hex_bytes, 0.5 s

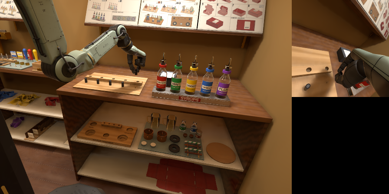R -46 310 978, 4 100 4, 76 -6 65, 2, tips 20 40 148, 21 70 150, 8 53 78, -13 51 70. Base. Camera 439, 2 45 89, 100 -4 0

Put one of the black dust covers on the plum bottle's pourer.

62C9802D680E7F486CFFF8028227FA7FF7CD7F18018087EF7FE8067EF800800800
